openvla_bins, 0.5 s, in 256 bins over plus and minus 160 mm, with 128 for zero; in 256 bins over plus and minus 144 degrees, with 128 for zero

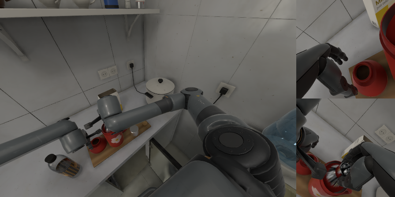R -220 126 537, 0 74 67, -65 -51 56, 32, tips 16 22 123, 26 70 125, 6 69 124, -14 64 121. L -355 257 583, 0 74 67, 73 46 -51, 72, tips 17 -2 124, 28 -90 125, 6 -91 125, -17 -91 121. Base. Camera 677, 0 -74 -67

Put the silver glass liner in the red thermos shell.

128 128 128 128 128 128 46 126 113 133 129 137 131 128 133 129 128 128 128 134 123 129 128 133 132 191 128 128 128 128 128 128 128 128 128 128 128 128 128 128 128
